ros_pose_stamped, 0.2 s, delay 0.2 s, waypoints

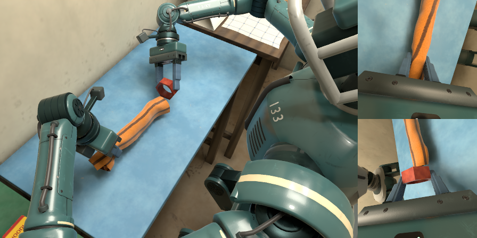R 418 -92 68, -44 64 -63, 82 -1 -58, 55. L 424 167 63, -14 -35 -93, -99 0 15, 27. Base. Camera 139 438 654, 25 -58 -77, -87 -49 8
right_pose: {position: {x: 0.4184, y: -0.0921, z: 0.0679}, orientation: {x: -0.711, y: -0.555, z: -0.030, w: 0.430}}
right_gripper: {position: 0.0553}
left_pose: {position: {x: 0.4239, y: 0.1673, z: 0.0626}, orientation: {x: 0.703, y: -0.685, z: 0.075, w: 0.177}}
left_gripper: {position: 0.0269}
base: {forward: 0.0000, left: 0.0000, turn_left: 0.000}

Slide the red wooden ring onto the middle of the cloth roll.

right_pose: {position: {x: 0.4038, y: -0.0865, z: 0.0539}, orientation: {x: -0.753, y: -0.497, z: -0.063, w: 0.425}}
right_gripper: {position: 0.0453}
left_pose: {position: {x: 0.4239, y: 0.1673, z: 0.0746}, orientation: {x: 0.703, y: -0.685, z: 0.075, w: 0.177}}
left_gripper: {position: 0.0196}
base: {forward: -0.0006, left: -0.0003, turn_left: 0.000}
